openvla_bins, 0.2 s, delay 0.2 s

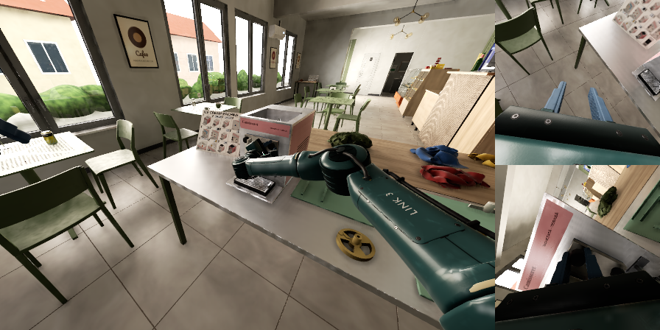R 101 -79 696, 56 -42 72, 54 84 6, 26. L -471 -53 319, -13 35 93, 98 -10 18, 43. Base. Camera 527, 0 -86 -50

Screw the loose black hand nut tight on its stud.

128 128 128 77 167 62 95 128 128 128 128 128 128 100 128 128 128
